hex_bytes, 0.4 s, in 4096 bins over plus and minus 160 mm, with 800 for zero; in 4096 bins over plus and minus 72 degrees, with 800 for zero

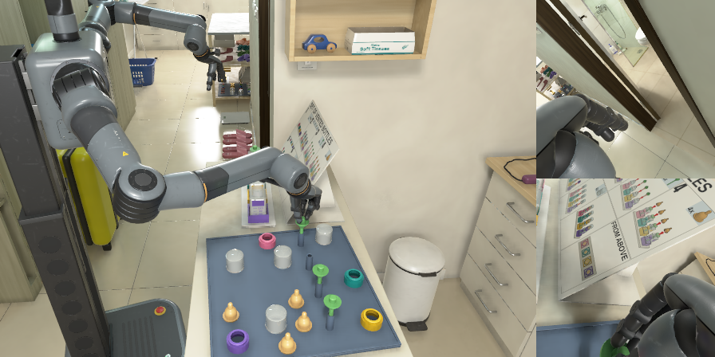R 96 674 938, 0 100 0, 54 0 84, 7, tips 17 33 123, 24 55 125, 6 57 124, -13 40 61. L -214 509 1632, 0 100 0, -35 0 -94, 96, tips 17 13 122, 29 -106 123, 6 -107 125, -18 -107 121. Camera 1627, 0 51 86, 100 0 0

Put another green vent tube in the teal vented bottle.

7FC8026028008017F2FFF8008008008008008008008008007FF80D7DC800800800800800800000800800800800800800800800800800800800
